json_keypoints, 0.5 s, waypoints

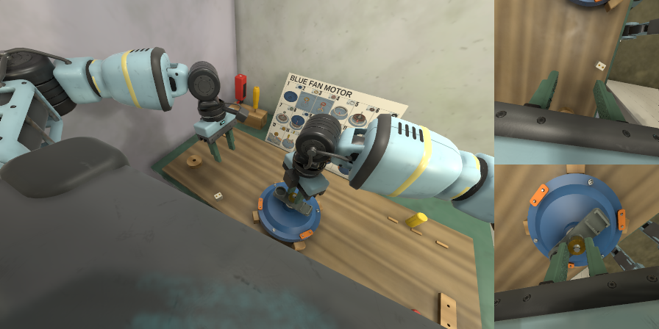R 393 32 144, -1 0 -100, -65 -76 1, 25. L 411 269 186, -4 -18 -98, -99 16 1, 54. Base. Camera 109 35 577, 57 30 -77, 46 -89 0
{"right": {"points": [393.7, 32.0, 264.4, 407.4, 49.3, 144.3, 377.9, 14.7, 144.5]}, "left": {"points": [416.0, 290.3, 304.2, 374.6, 274.8, 186.7, 447.7, 263.3, 185.7]}, "base": [0.0, 0.0, 0.000]}

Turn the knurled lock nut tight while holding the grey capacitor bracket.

{"right": {"points": [394.4, 32.7, 263.3, 413.5, 27.6, 143.1, 372.8, 36.9, 143.5]}, "left": {"points": [422.6, 270.3, 285.4, 375.4, 215.2, 182.9, 448.5, 203.5, 182.3]}, "base": [0.0, 0.2, 0.000]}
